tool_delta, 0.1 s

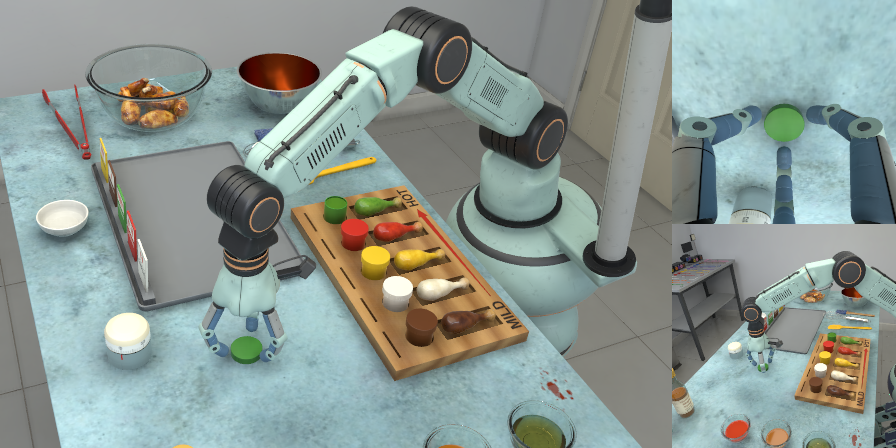R -71 849 817, 1 100 0, -11 0 -99, 54, tips 0 -35 146, 30 18 146, -31 18 146. Base. Camera 871, 4 61 79, 100 -7 0

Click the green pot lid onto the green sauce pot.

R500499507500500500494t500504500i497498500m504498500 B500500500
